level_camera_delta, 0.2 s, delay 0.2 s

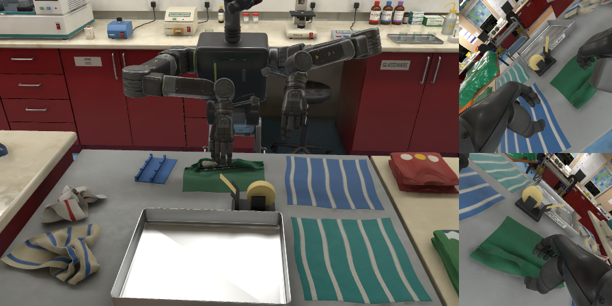R -8 672 1118, 0 100 -1, -6 -1 -100, 50, tips 15 14 124, 21 79 125, 4 80 125, -13 80 122, -27 82 110. L 186 584 1129, 0 100 0, 19 0 98, 34, tips 15 -22 124, 24 -71 126, 6 -71 125, -10 -40 66, -21 -39 59. Base. Camera 1520, 0 51 86, 100 0 0

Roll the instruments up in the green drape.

R485449496500500500496t500502500i500498500m500499500r500498500l500500500 L500500500500500500501t500500500i500501500m500500500r500500500l500500500 B500500500
